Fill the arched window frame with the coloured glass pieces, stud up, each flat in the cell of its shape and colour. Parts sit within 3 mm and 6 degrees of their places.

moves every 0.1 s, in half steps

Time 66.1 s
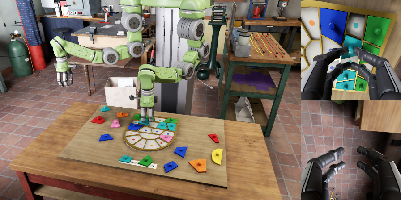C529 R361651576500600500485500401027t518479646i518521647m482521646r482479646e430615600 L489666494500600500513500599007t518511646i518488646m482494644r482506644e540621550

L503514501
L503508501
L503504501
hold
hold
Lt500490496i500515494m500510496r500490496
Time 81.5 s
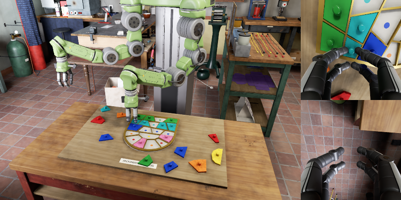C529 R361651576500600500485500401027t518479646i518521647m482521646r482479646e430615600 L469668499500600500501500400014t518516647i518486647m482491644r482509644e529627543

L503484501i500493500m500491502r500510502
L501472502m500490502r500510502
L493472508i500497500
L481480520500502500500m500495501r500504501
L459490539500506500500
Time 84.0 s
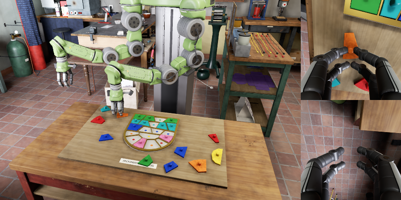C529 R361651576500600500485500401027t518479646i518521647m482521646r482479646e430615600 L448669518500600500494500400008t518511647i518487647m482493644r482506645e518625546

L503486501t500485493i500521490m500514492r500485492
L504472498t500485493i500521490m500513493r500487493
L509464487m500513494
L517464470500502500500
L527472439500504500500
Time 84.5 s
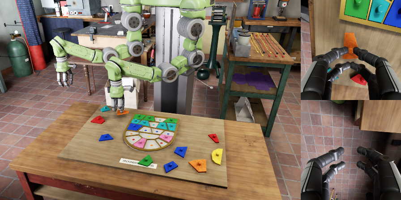C529 R361651576500600500485500401027t518479646i518521647m482521646r482479646e430615600 L450662513500600500493500400007t518511647i518488647m482493644r482505644e518621544

Re497502499 L537482410500506500500e503480468
L545490393500508500500
L548498389500508500500
L547508392498508501500
L543514403497506499500
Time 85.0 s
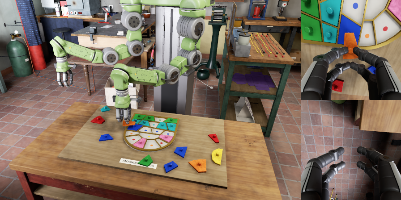C529 R361651575500600500485500401027t518479646i518521647m482521646r482479646e430615600 L461662484500600501486501401007t518511647i518488647m482494644r482505644e518619533

L533516429497504499500
L520514458
L511508481498502501500
L505502496
hold
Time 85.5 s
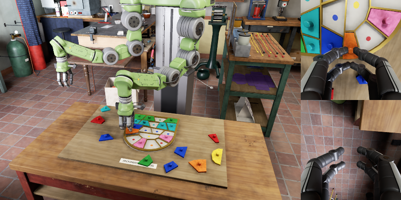C529 R361651576500600500485500401027t518479646i518521647m482521646r482479646e430615600 L465665476500600500484500401007t518511647i518488647m482494644r482505644e518620528

hold
L502502499498498501500
L502506499500496500500
L502510499
L503512501
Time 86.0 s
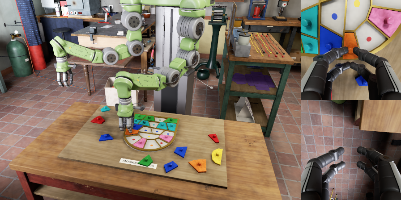C529 R361651576500600500485500401027t518479646i518521647m482521646r482479646e430615600 L465667475500600500486500401007t518511647i518488647m482494644r482505644e518621528

L503512501
L501508502
hold
L503500501
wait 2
Lt500492497i500511496m500506497r500494497
L503498501t500500501i500501500m500501500r500499500
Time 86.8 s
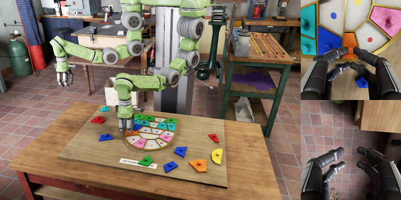C529 R361651576500600500485500401027t518479646i518521647m482521646r482479646e430615600 L465668475500600500485500401008t518511647i518487647m482493644r482505644e518622528

Lt500501500i500499500m500499500r500501500
Lt500501500i500499500m500499500r500501500
Lt500502499i500498500m500498500r500502500
L503496501t500502500i500498500m500497500r500502500
L503484501t500508499i500492499m500491501r500511501
L500472500i500494500m500490502r500512502
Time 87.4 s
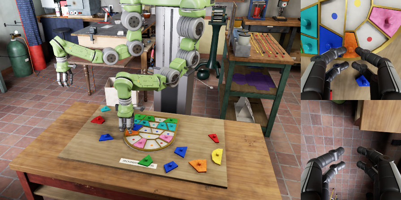C529 R361651576500600500485500401027t518479646i518521647m482521646r482479646e430615600 L465666475500600500485500401021t518518647i518481647m482486645r482512645e518621528

L488472499500504500500t500505500i500496500m500492502r500510502
L471480496500510500500m500495501r500506501
L439490489500520500500
L410498483500530500500
L397504482498536501500
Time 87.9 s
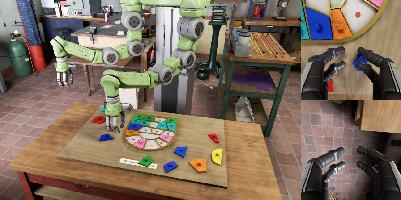C529 R361651576500600500485500401027t518479646i518521647m482521646r482479646e430615600 L449663472501600501468501405026t518521647i518479647m482480646r482520646e508615523

L399508483499534503500
L428512487499526503500m500499500
L459512493499516503500
L484508499
hold
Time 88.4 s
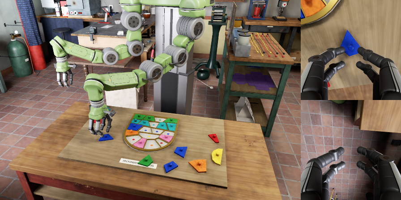C529 R361651576500600500485500401027t518479646i518521647m482521646r482479646e430615600 L434666470501600501453501412026t518521647i518479647m482479646r482521646e495608517

hold
hold
L503508501t500497500i500503500m500502500r500498500
L503518501t500494500i500505500m500504500r500495500
L505516502i500506500
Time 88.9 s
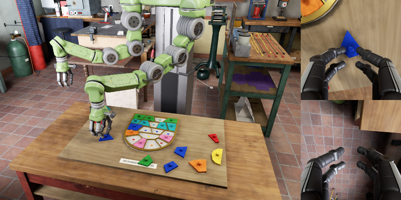C529 R361652576500600500485500401027t518479646i518521647m482521646r482479646e430615600 L434668470500600500453500412019t518517647i518482647m482481646r482518646e495609517

L505510502t500494500i500506500m500504500r500495500
Lt500494500i500506500m500504500r500495500
L503500501t500495500i500505500m500504500r500495500
Lt500500499i500501499m500504500r500495500
Li500501499m500504500
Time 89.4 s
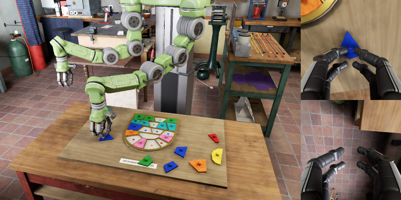C529 R361651576500600500485500401027t518479646i518521647m482521646r482479646e430615600 L434669470500600500453500412010t518513647i518487647m482486646r482511647e496609517

Lt500498499i500502499m500502500r500499500
L503496501t500492498i500509497m500506498r500494497
L503484501t500487495i500517493m500512494r500487493
L504470500t500485493i500522490m500517491r500483491e499500498
L512464501500490500500m500513493e501502497
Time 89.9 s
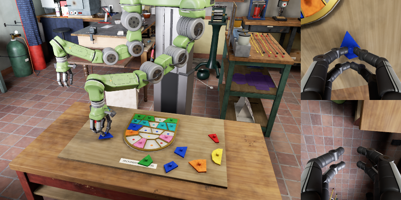C529 R361651576500600500485500401027t518479646i518521647m482521646r482479646e430615600 L434667470500600500453500412008t518511646i518488647m482493644r482505643e496609517

L521464501500478500500t500486494m500512494r500488494
L538470500500456500500
L555482501500436500500
L566490500500424500500
L571496500502418499500
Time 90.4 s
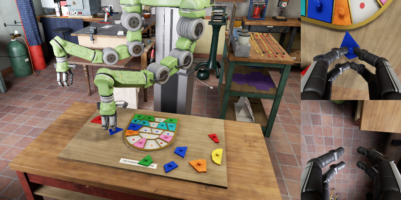C529 R361651576500600500485500401027t518479646i518521647m482521646r482479646e430615600 L447660470500600500505500400007t518511646i518488646m482493644r482504643e503612520

L573500501502418499500
L575500500500418500500
L576500502500418500500
L579500503502416499500
L580500505502416499500
